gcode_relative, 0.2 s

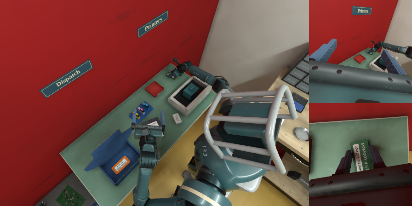R 574 -566 21, 59 -1 -81, -1 -100 0, 42. L 400 26 448, 52 -85 -7, -85 -51 -14, 110. Base. Camera 184 331 1141, 27 -45 -85, -85 -52 0

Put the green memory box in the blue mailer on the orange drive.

T1 G91 G1 X0.0 Y2.1 Z23.1 A0.0 B0.0 C0.0 S38.5
